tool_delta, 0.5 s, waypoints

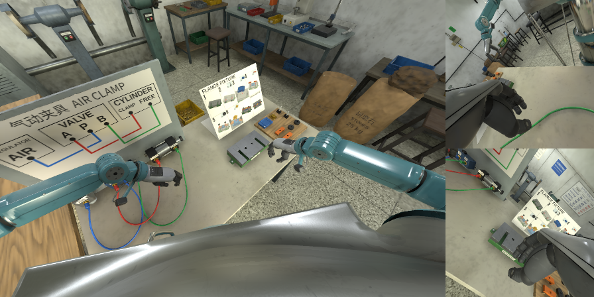R 228 553 331, 0 100 0, -58 0 82, 20, tips 15 29 124, 24 64 125, 6 65 125. L -206 565 217, -2 100 9, -96 0 -27, 21, tips 15 -29 124, 24 -65 125, 7 -64 125. Base. Camera 716, 0 83 56, 100 0 0

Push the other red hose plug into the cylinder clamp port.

R500500500500500500499t500500500i500500500m500500500 L560471473500500500500t500500500i500500500m500500500 B500500500
